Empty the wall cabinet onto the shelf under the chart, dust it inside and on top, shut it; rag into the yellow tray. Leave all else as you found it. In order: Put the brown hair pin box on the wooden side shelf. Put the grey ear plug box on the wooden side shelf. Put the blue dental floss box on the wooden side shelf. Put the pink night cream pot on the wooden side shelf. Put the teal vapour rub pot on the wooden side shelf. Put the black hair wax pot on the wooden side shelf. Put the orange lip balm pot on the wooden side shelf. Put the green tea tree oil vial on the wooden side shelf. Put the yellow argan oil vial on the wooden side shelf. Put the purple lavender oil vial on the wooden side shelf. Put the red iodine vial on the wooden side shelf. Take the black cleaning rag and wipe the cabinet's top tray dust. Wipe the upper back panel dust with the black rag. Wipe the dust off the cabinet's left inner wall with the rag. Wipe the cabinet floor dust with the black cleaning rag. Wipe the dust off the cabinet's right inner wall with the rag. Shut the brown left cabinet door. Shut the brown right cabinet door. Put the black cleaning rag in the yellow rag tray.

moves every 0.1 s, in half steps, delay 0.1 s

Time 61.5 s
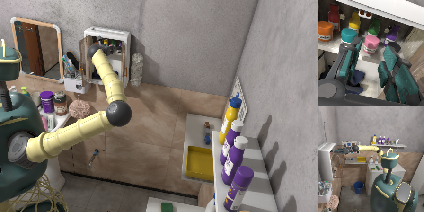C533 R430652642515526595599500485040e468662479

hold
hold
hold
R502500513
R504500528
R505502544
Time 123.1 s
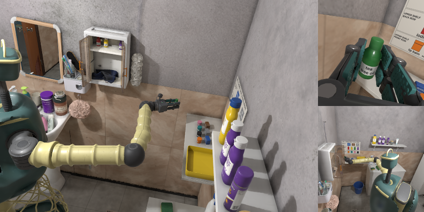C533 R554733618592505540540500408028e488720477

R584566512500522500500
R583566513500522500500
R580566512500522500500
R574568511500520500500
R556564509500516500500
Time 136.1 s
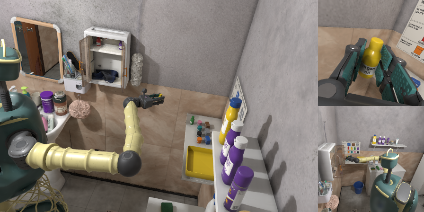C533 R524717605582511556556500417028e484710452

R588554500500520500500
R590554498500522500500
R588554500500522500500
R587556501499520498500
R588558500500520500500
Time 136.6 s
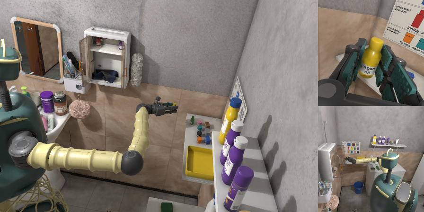C533 R549732604591511539539500408028e487718461

R587560501500520500500
R583560506502520499500
R579564508500522500500
R576566510500520500500
R571564510500518500500
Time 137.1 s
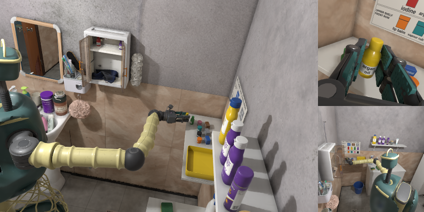C533 R573750604597511521521500402028e488726475

R553560508500514500500
R532552505500510500500e496536538
R513542501
R501530502
R498520501
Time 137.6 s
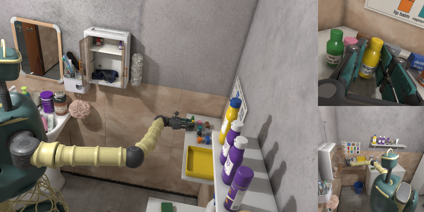C533 R584765605599510511511500401028e487735488

R498514501
R498506501
R498506501501500502515
R498506501501500502513
hold
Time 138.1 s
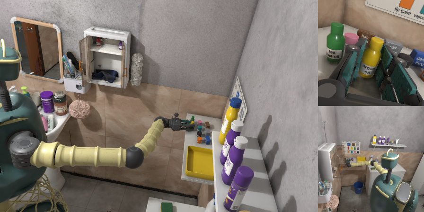C533 R583767605599510511511500401034e487737488

hold
hold
hold
hold
R487496499
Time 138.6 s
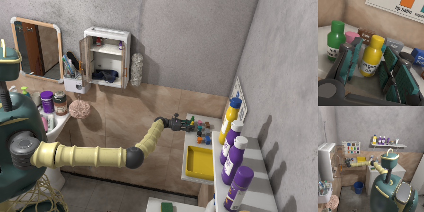C533 R583767605599511511511501401041e487737488

R470490498
R448478494
R431468493500498500503
R423450493500492500503
R423432493500486500495
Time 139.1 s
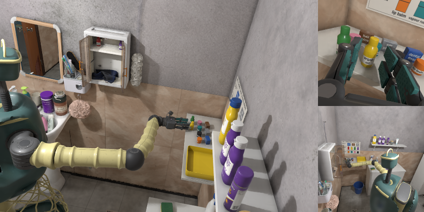C533 R571762604599511513513501401044e488734483

R423420493500482500500
R425420494499482498495
R424422497501482497500
R419426501502480499500
R414430504500480500500e495472460
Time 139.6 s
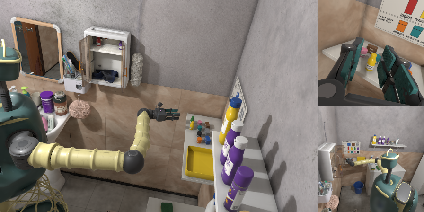C533 R550741603595509529529501404037e488724468

R412432505500480500500e495474463
R411434506502480499500e494474466
R411432506502480499500e494474473
R411434506499480498500e494470476
R411434506499480498500
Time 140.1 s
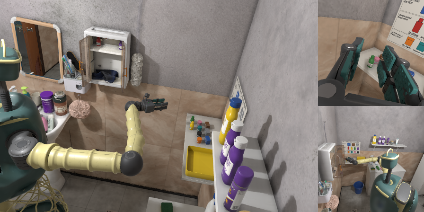C533 R526723604588509547547501412037e486716458

R411436506500480500500
R411434506502480499500
R411432506502480499500
R411434506500480500500
R411434506500480500500
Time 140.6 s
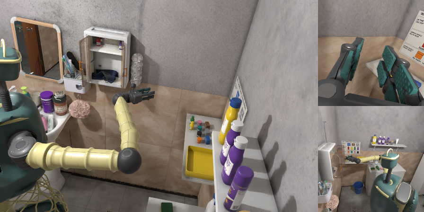C533 R501705605578507562562501422037e484707453

R411434506500480500500
R411434506500480500500
R411434506502480499500
R411434506501480497500e491468501
R410436504499480498500e491468501
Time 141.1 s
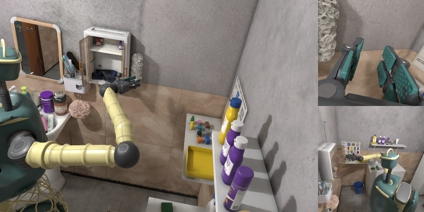C533 R477687607565507575575501434037e481697452

R412436505500480500500
R410434504502480499500
R410434504502480499500
R411434506500480500500
R412434508500480500500
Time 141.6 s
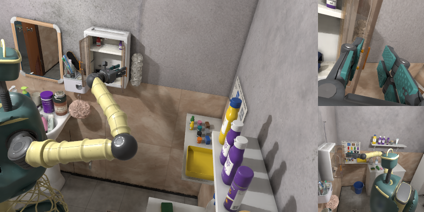C533 R452669608551506586586501449037e478686453

R415436513502480499500
R430446532500482500500
R448454551500484500500e494470552
R475470579500490500500e501482574
R499482597502494499500
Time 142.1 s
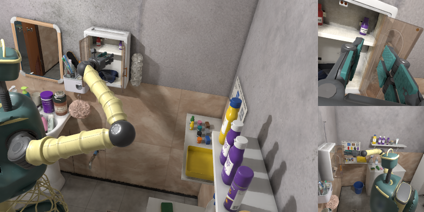C533 R434654617536506593593501463037e475675461

R516494604
R525498603
R528500597
R524500584
R521502561
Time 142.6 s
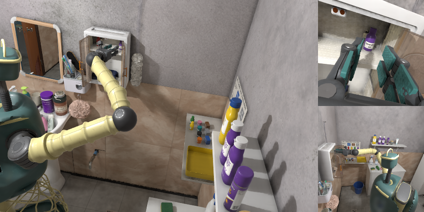C533 R439652645535505594594500465037e474673485

R514502536
R507500514
R504500502
hold
R500500500
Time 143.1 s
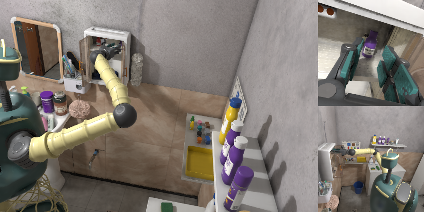C533 R442653651535505594594500465037e474673492

R499500503
R503500512502500499500
R509502525503500498500
R515504541506500498500
R518506553506500498500
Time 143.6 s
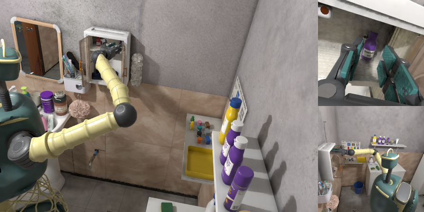C533 R443653655535503594594500465037e474674494

R516506554
R514502546503500498500e499518539
R511500536
R510502527
R504500514
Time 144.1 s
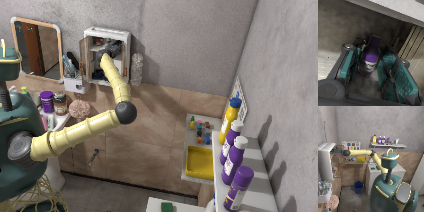C533 R448654668535500594594500465037e474678505

hold
hold
R499500498500500500486
hold
hold
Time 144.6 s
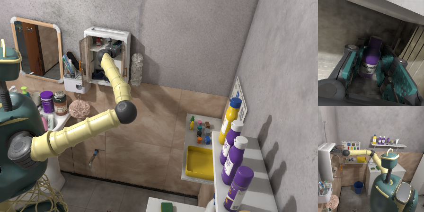C533 R448654669535500594594500465028e473678506

hold
hold
R500500500500500500494
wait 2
R497494495
R493490486
R487490466
R482494447
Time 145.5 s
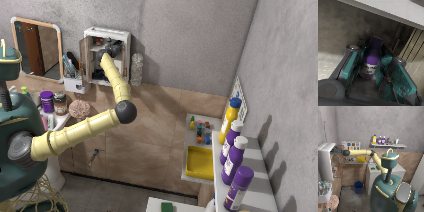C533 R447653667535500594594500465028e473678505

R474498431
R471500423
R469500420
R470500422
R472500428
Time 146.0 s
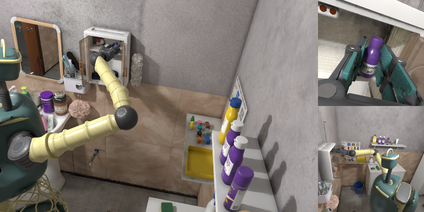C533 R441653648535499594594500465028e475676490

R476500434
R482500454
R488500474
R495500489
hold
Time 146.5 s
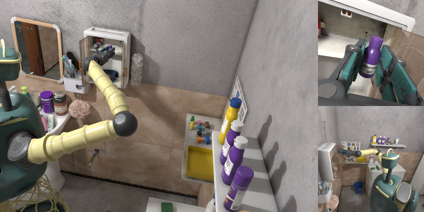C533 R435653633535499594594500465028e476675479

R498500501
hold
hold
hold
R498500487
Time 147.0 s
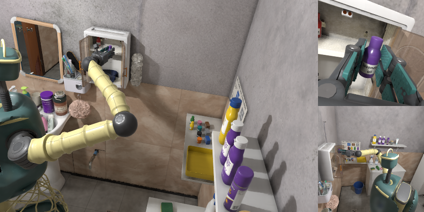C533 R435653633535500594594500465028e476675478

R496500469
R499504443500502500500e504510452
R506512425500504500500e505516432
R525526421498508501500e507526426
R548538430498512501500e508534428
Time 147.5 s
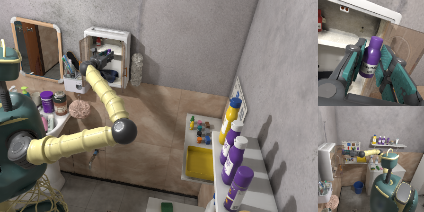C533 R435655619537499593593500463028e476677468

R569552452500516500500
R584560471500518500500
R591562481500520500500
R590560484500520500500
R589560482500520500500
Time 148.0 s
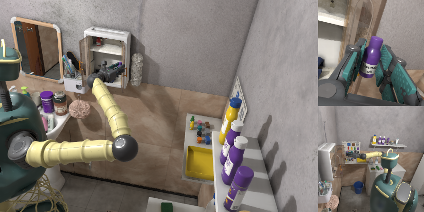C533 R456670608551500586586500449028e479688453

R589560482500518500500
R590562484500518500500
R590562484500520500500
R588562485500520500500
R586560485500520500500
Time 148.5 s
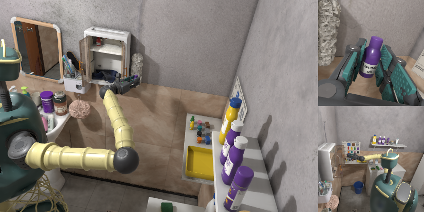C533 R481687603566500576576500434028e481700447

R587560483500520500500e507542493
R589560482500520500500e507544496
R589562482500520500500
R587562483500518500500
R586558485500518500500
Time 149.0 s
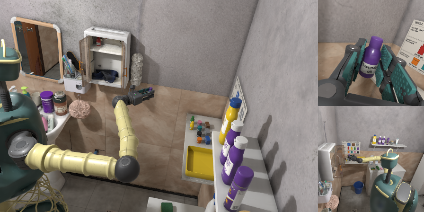C533 R506704598578500562562500422028e483711445

R587560483500520500500
R587560483500520500500
R587560483500520500500
R587562483500518500500
R587562483500518500500
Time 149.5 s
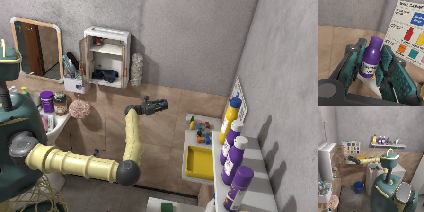C533 R531721593588500547547500412028e484719446

R587560483500520500500
R588560485500520500500
R588562488500520500500
R585564492500520500500
R582566497500518500500e509534542
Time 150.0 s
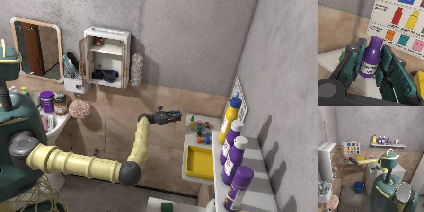C533 R555738589595500531531500405028e486726451

R582568501500518500500
R580568505500520500500
R573568509500518500500
R559564509498514501500
R538556506498510501500
